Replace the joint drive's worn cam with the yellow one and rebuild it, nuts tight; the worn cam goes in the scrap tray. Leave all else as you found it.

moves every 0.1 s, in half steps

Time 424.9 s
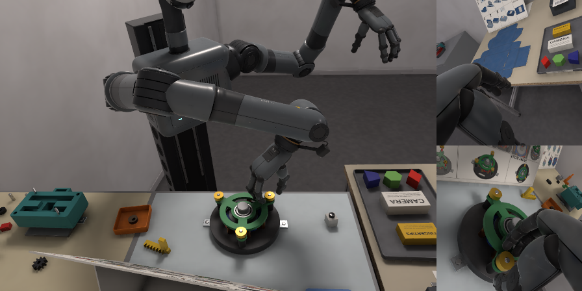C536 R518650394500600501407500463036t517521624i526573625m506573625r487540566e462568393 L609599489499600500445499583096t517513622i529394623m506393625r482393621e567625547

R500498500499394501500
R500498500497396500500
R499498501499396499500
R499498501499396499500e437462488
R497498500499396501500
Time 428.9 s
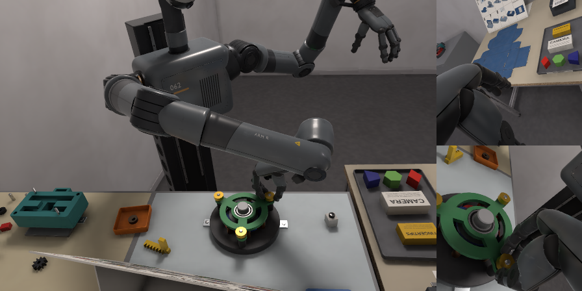C536 R517650394499600499418500558019t517528624i525564625m506564624r486543556e459578387 L609599488499600500445499583096t517513622i529394623m506393625r482393621e567625547

R501502501502602496500e438506465
R500502500503604497500
R500500500501604499500t500513496
R501500499501602499500
R501500499501572499500t502514496i499492497
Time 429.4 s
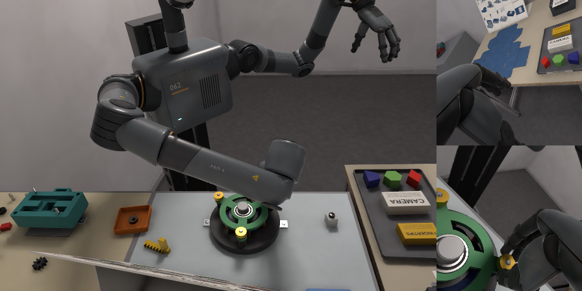C536 R517650394499600500500500600019t515528623i525564625m506564624r486543556e439578378 L609599489499600500445499583096t517513622i529394623m506393625r482393621e567625547

R503500500500532497500t503515496m500496498
Rt504516496i499491497m500494498
R504500499t504518495i499490497m500493498
Rt504519495m500493498
Rt502508498i500495499m500497499
Rt500499500i500501500m500501500
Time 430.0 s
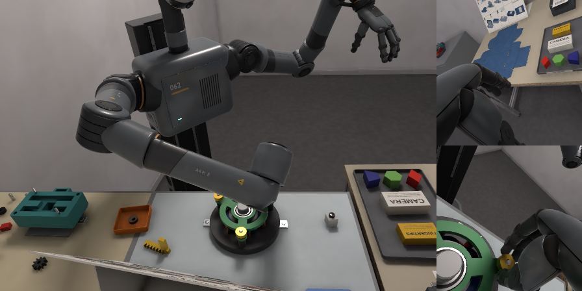C536 R517650394500600500514500599019t515528623i525564625m506564624r486543556e435577377 L609598489499600500445499583096t517513622i529394623m506393625r482393621e567625547

Rm500502500
Rt500499500i500501500m500503500
Rt500498500i500502500m500503500
Rt500496500i500504500m500504500
Rt501494500i501508499m500505500r500498504
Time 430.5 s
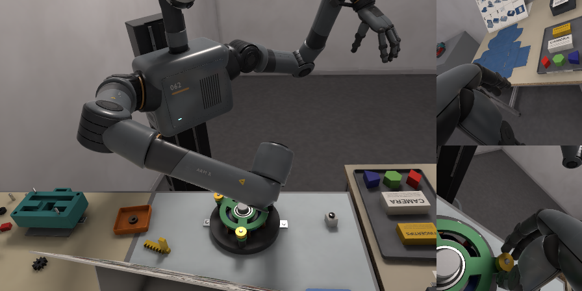C536 R518650394500600500514500599026t515525623i525567625m506568624r486543556e435578377 L609599489499600500445499583096t517513622i529394623m506393625r482393621e567625547

Rt501496500m500505500r500499505
Rt501498500i500504500r500499505
Rt501499500r500499506
hold
Ri500499500r500499504
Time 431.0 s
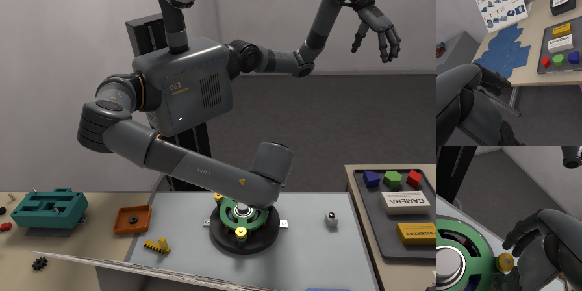C536 R518650394500600500514500599036t516521623i526574625m506573624r487541564e435578377 L609599489499600500445499583096t517513622i529394623m506393625r482393621e567625547

hold
hold
R499500501t500504500i500496500m500497500
R499500501500502500500t500509500i499491500m500491500
R499500501500506500500t501504500i500498500m500499500
R499500501500510500500t502518496i499492498m500492498r500500498
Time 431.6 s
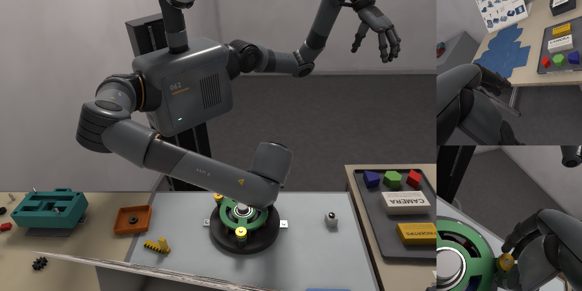C536 R517650394500600500516500599025t517526623i525567625m506567624r487540566e435577377 L609599489499600500445499583096t517513622i529394623m506393625r482393621e567625547

R499498501501520499500t500499500i500496500m500497500r500500501
R497498500501536499500r500500501e469484499
R499498501500566500500t501505499i500499500r500500501
R499498499500592500500t503523493i499491497m500492496r500500498
R499498499501604499500t505537484i499483493m500484492r500500497
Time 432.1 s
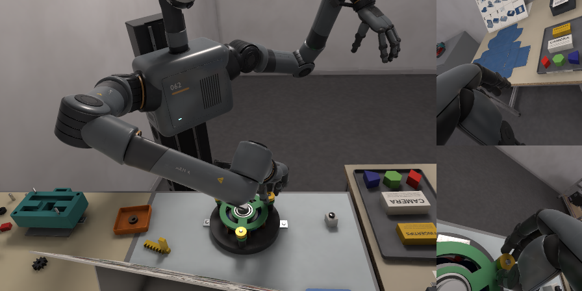C536 R517650395499600499560501580020t516528623i525565624m506565624r487540566e424572377 L609599489499600500445499583096t517513622i529394623m506393625r482393621e567625547

R499498499502600496500t506540481i498480492m500482491r500500497
R501496499502562496500i498479492m500480491r500500497
Rt509537483i498480492r500500497
Rt511535484i499483493m500481491r500500497
Rt511531487i499486495m500484493r500500497
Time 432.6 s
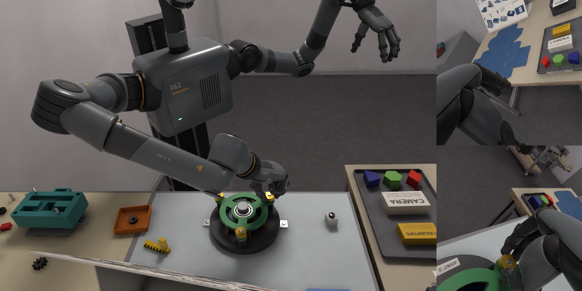C536 R517650395500600501590500544017t512530622i525563624m506564624r487541561e417566380 L609599489499600500445499583096t517513622i529394623m506393625r482393621e567625547

Rt508522493i499490497m500489496
R502496496t502508498i500496499m500496499r500500501
Rt498500500i500500499m500501500
R502496496500496500500t499499500i500501500
R502496496499490501500t499499500i500501500m500501500
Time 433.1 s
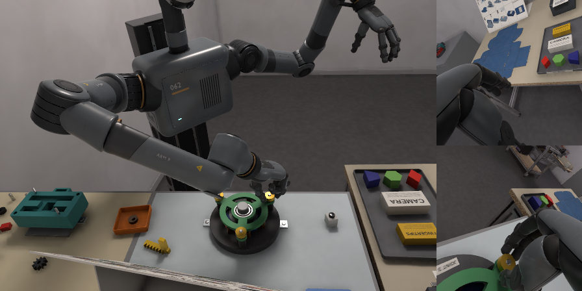C536 R517650395500600501589500545021t512528623i525565624m506566624r487541561e417566379 L609599489499600500445499583096t517513622i529394623m506393625r482393621e567625547

R500498497497478500500t500498500i500501500m500502500
R499500499500464500500t501494500i500505500m500505500r500500501
R500502500500438500500t503492500i501508500m500507500r500500503
R501502501499414501500t504494500i501508500m500505500r500500504
R501502501499402501500i500503500r500500504
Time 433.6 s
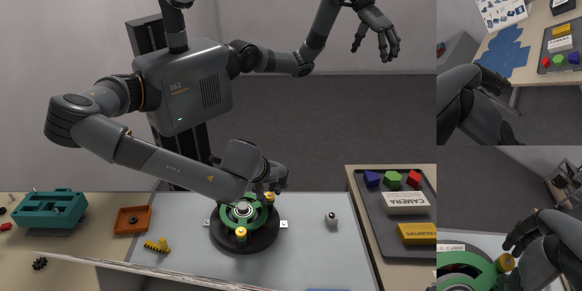C536 R517650394500600500567500575034t514521623i526572624m506572624r487540563e423573377 L609599489499600500445499583096t517513622i529394623m506393625r482393621e567625547

R501500501500400503500e585522503
R500500503499400501500t501500500
R501500504499400501500r500500501
R500500503497402503500
R501500501497408503500
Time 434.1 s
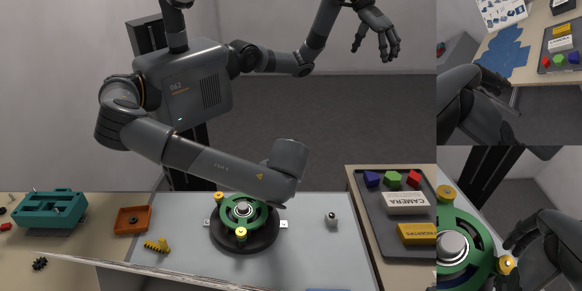C536 R517650395501600501472500596037t516520623i526573624m506573625r487540567e445579380 L609599489499600500445499583096t517513622i529394623m506393625r482393621e567625547

R501500501499442501500
R499500501499478501500
hold
R499500499
hold
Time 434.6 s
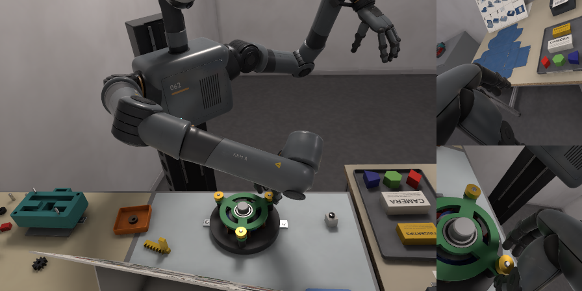C536 R517650394500600500447500585037t516520623i526573624m506573625r487540567e451579383 L609599489499600500445499583096t517513622i529394623m506393625r482393621e567625547

Rt501502500i500498500m500497500
R500500500500502500500t501507500i499492500m500492500
R499500499t500508500
R500500497500506500500t501510498i500496499m500496498r500500499
R500500497500510500500t502523493i499490497m500490496r500500497
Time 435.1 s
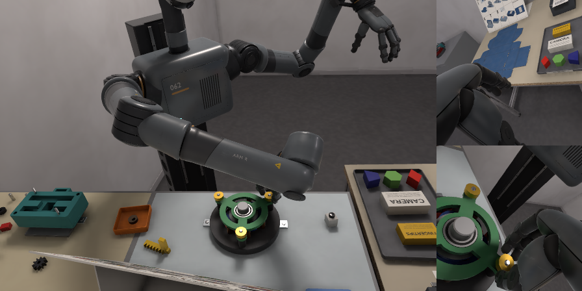C536 R517650394500600500449500586023t517526623i525566624m506566624r487540567e451579382 L609599489499600500445499583096t517513622i529394623m506393625r482393621e567625547

R499500499500520500500t505536484i499484494m500485492
R499500499500536500500t505537483i499482494m500484493r500500497
R499500499500566500500t506537482i498481493m500483492r500500497
R500500500501592499500t508537482m500481492r500500497e426484479
R501500499501604499500r500500497
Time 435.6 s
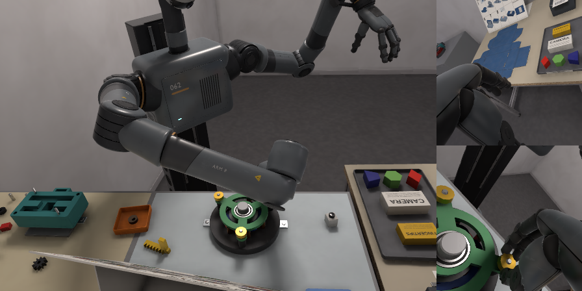C536 R517650394500600500495500600017t512531622i525564623m506564623r487541562e440578379 L609599489499600500445499583096t517513622i529394623m506393625r482393621e567625547

R501498499501600499500r500500497
R503498497501564499500t512535484i499482494m500482492
R500498497501524499500t514532486i499483494m500485493r500501498
Rt515529488i499485495m500486494r500501498
R499500499499502499500t515526490i499486496m500488495
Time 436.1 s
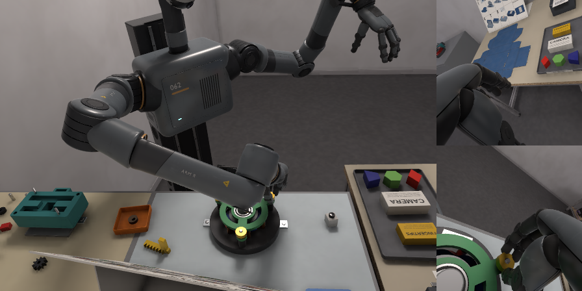C536 R517650394500600501541500591016t510532621i525565624m506563623r487541558e429576377 L609599489499600500445499583096t517513622i529394623m506393625r482393621e567625547

Rt514525491m500489495r500501499
Rt514524492i499486496m500490496
Rt510518495i499489497m500493497
R497500500t503506498i500496499m500497499
Rt499500499i500500499m500501500r500499500
Rt499499499i500501500m500501500
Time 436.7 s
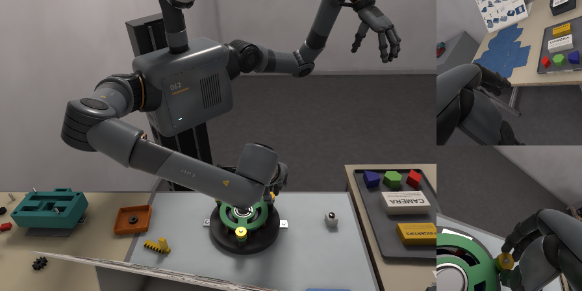C536 R517650394500600500541500591020t511529622i525567624m506565624r487542557e428575377 L609599489499600500445499583096t517513622i529394623m506393625r482393621e567625547

Rt500499500i500502500m500501500
Rt500498500i500502500m500502500
Rt501493501i501505500m500505500r500500502
Rt503492501i501508500m500508500r500499505
Rt504494501i501505500r500499505
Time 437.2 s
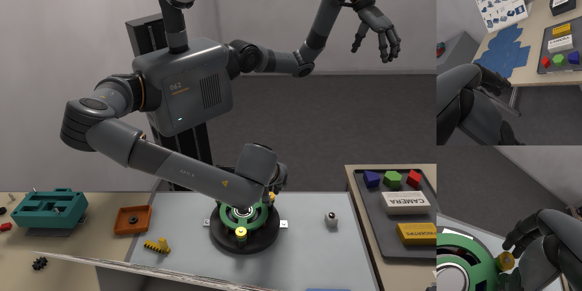C536 R517650394500600500542500591034t513522623i526574624m506572624r487541560e428575377 L609599489499600500445499583096t517513622i529394623m506393625r482393621e567625547

Rt504497501i500501500m500503501r500499506
Rr500500505
Ri500498500
Rr500500502
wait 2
Rt501505500i500495500m500494500
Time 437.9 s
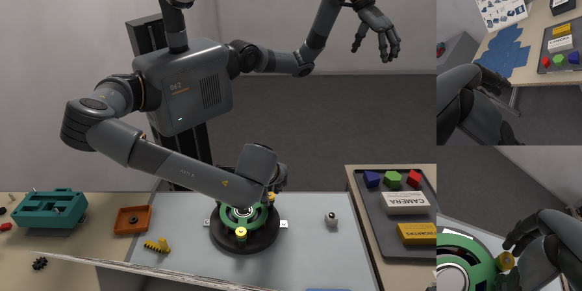C536 R517650394500600500542500591036t516521623i526573624m506573625r487540566e428575377 L609599489499600500445499583096t517513622i529394623m506393625r482393621e567625547

R500500503500502500500t501511500i499490500m500489500
R500500503500506500500t501505499i500498500m500497499
R500498503500510500500t502519495i499492498m500492496r500501498
R500498503500520500500t503530488i499486495m500487493r500500497
R500498503500536500500m500487495
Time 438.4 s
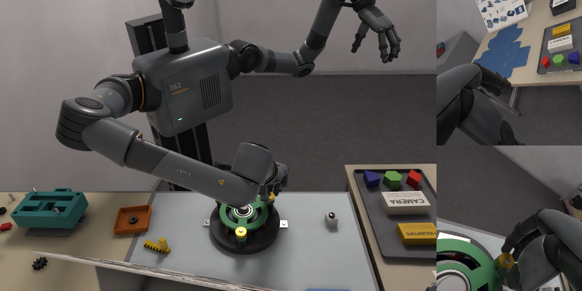C536 R517650394500600500552500585018t516530622i525566624m506564623r487540564e426574377 L609599488499600500445499583096t517513622i529394623m506393625r482393621e567625547

R500498503501566499500t505531487i499485495m500487495r500500497
R500498503501592499500t507534484i499483494m500485494r500500497
R500496503501604499500t509537481i498481493m500484493r500500497
R501496504500598497500t512536482r500500497
R501496501500562497500t514535483i499483494
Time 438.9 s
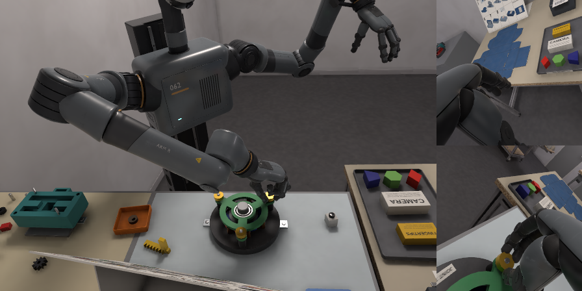C536 R517650394500600500598500521014t509533621i525565624m506562623r487540560e418560382 L609599488499600500445499583096t517513622i529394623m506393625r482393621e567625547

R500496503501524499500t515531486i499484494m500488494r500501497
Rt516528488i499486495m500491495
R500496506t516525490i499488496m500493496
Rt512518494i499491498m500495498r500501499
R500494506499498501500t503506498i500497499m500498499r500500501
